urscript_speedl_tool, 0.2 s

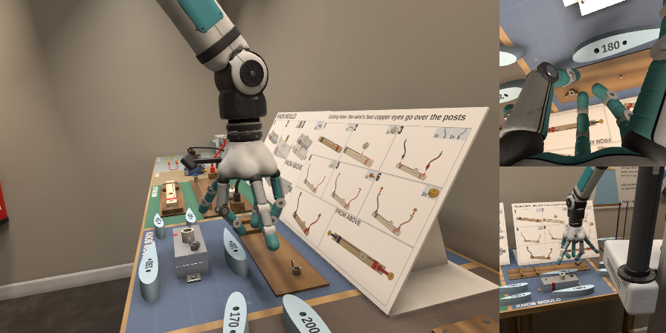R -13 197 537, -1 100 0, 83 1 56, 26, tips 0 -19 146, 111 -36 130, 13 18 146, -13 18 146, -109 -36 132. Base. Camera 284, -1 17 99, 100 7 0

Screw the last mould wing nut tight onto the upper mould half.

speedl(in_tool([-0.198, 0.147, 0.034, -0.01, -0.01, 0.54]), a=5)
rq_move(218)
set_thumb([0.000, -0.002, 0.001])
set_index([0.003, -0.003, 0.002])
set_middle([-0.003, -0.006, 0.005])
set_ring([0.002, -0.006, 0.005])
set_little([0.000, 0.000, 0.004])
set_base([0.000, 0.000, 0.00])
